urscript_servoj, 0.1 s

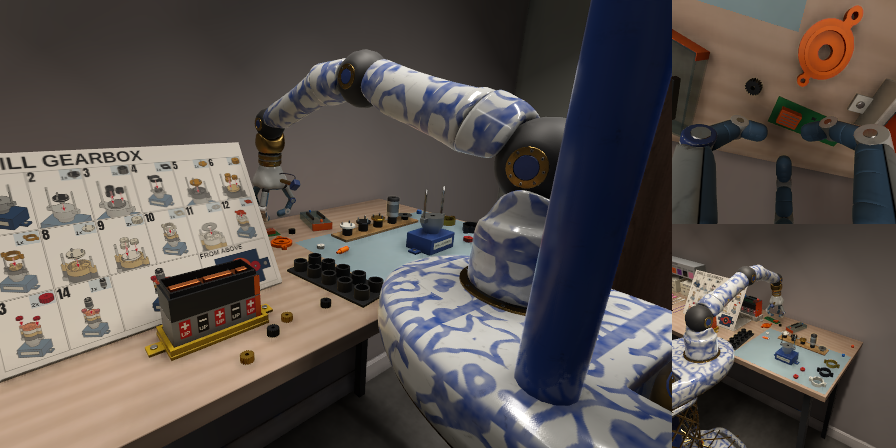R joints -9 65 3 48 -5 61 -71, 715 113 49, 13 0 -99, 12 99 1, 40, tips 0 -28 133, 24 14 133, -25 14 133. Torso joints 594. Base. Camera -181 448 332, 81 -50 -30, -52 -85 2
servoj([-0.1582, 1.1263, 0.0548, 0.8295, -0.0842, 1.0631, -1.2329])
rq_move(182)
set_thumb([0.000, -0.028, 0.133])
set_index([0.024, 0.014, 0.133])
set_middle([-0.025, 0.014, 0.133])
set_torso([0.594])
set_base([0.000, 0.000, 0.0000])

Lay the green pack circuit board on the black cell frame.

servoj([-0.1458, 1.1888, 0.0812, 0.7207, -0.0903, 1.1517, -1.3289])
rq_move(183)
set_base([0.000, 0.000, -0.0002])
